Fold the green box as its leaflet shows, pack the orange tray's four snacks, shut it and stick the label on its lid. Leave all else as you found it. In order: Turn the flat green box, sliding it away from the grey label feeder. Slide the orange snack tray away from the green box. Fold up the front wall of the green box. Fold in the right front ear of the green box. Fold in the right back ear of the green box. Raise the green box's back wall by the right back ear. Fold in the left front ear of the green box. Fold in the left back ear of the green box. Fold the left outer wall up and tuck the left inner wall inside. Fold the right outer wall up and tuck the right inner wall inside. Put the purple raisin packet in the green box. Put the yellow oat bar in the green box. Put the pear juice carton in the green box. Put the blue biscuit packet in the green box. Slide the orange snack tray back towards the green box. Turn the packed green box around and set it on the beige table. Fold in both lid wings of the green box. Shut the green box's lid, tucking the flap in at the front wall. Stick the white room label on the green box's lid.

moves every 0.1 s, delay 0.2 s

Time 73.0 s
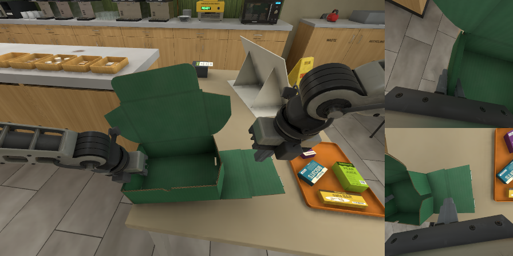C540 R542579314488596525599512502000e610508272 L460612326523591536597478495009e389530281 E500540

R540508493493499507500 L499501500500500494500
R528522496496499510500
R513533499499498513500
R500527501500498513500
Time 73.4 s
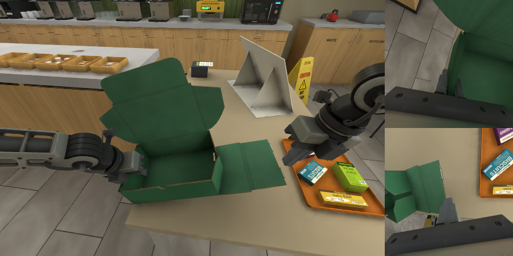C540 R559582311478596514597522501000e622517257 L460612326530589535595469496009e386531277 E500540

R492514500500499511500
R488507501500499510500
R488506501501499510500
R487505501501499510500
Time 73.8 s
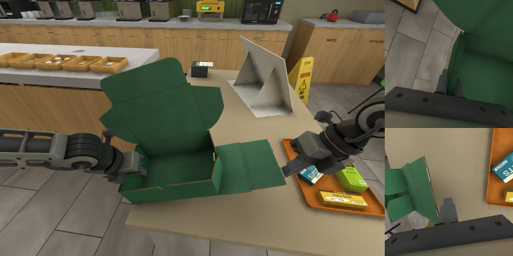C540 R558591311460591513592540504000e626525251 L460612325530589535595469495009e386531277 E500540

R485504501500499510500
R484503501500498510500
R483501501500498510500
R476494501500499511500
